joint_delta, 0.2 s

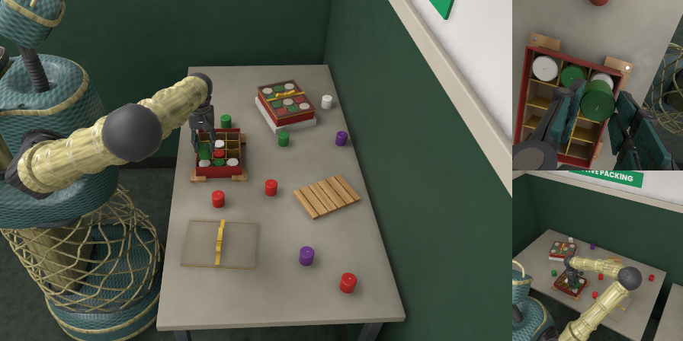R joints 131 25 64 126 -61 -66 -8, 511 29 133, 0 -1 -100, -100 -7 0, 40. Torso joints 512. Base. Camera 698 -1057 1098, -1 71 -71, 100 2 1

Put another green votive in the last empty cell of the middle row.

R485443518449512505509490 T499 B500500500
